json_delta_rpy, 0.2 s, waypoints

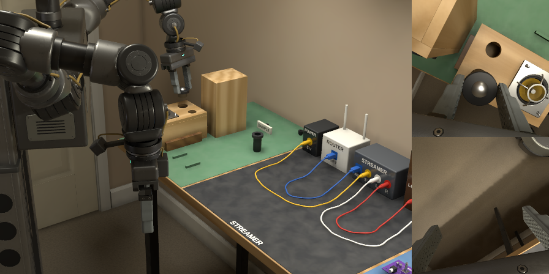R 259 -626 1074, 0 0 -100, 0 100 0, 110. L 417 276 956, 14 -15 -98, -74 -67 0, 44. Camera 227 -1757 1782, 12 89 -44, 99 -13 0

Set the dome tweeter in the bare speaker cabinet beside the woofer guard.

{"right": {"position": {"x": 0.6, "y": -1.4, "z": -1.1}, "rotation": {"roll": 0.0, "pitch": 0.1, "yaw": 0.0}}, "left": {"position": {"x": -0.3, "y": 1.2, "z": -22.5}, "rotation": {"roll": 0.4, "pitch": 0.4, "yaw": 0.3}, "grip": 0.37}}
